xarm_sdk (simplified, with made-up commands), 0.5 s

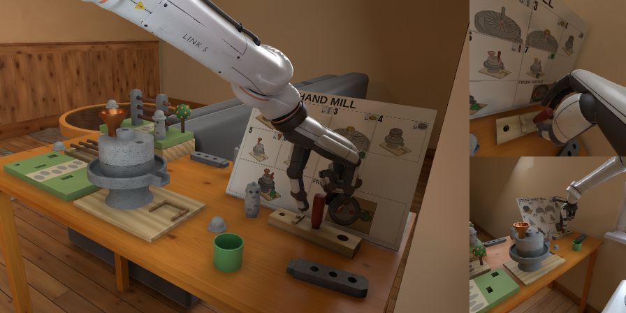R 642 -226 86, 4 -3 -100, 70 -71 5, 40, tips 21 36 176, 34 97 178, 9 97 178, -14 57 94, -31 56 84. Camera 5 -411 414, 80 49 -35, 53 -84 5
arm.set_servo_cartesian([642.4, -226.0, 85.5, 177.2, -0.2, 44.9])
arm.set_gripper_position(247)
arm.move_thumb(21.3, 36.0, 176.4)
arm.move_index(33.7, 96.5, 178.0)
arm.move_middle(8.8, 97.3, 177.7)
arm.move_ring(-14.0, 56.9, 94.0)
arm.move_little(-30.7, 55.6, 84.2)

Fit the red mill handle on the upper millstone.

arm.set_servo_cartesian([641.9, -225.7, 85.7, 177.1, -0.2, 44.9])
arm.set_gripper_position(147)
arm.move_thumb(21.4, 42.4, 176.4)
arm.move_index(33.7, 86.7, 178.1)
arm.move_middle(8.8, 87.8, 177.7)
arm.move_ring(-14.0, 56.9, 94.2)
arm.move_little(-29.9, 55.7, 84.1)
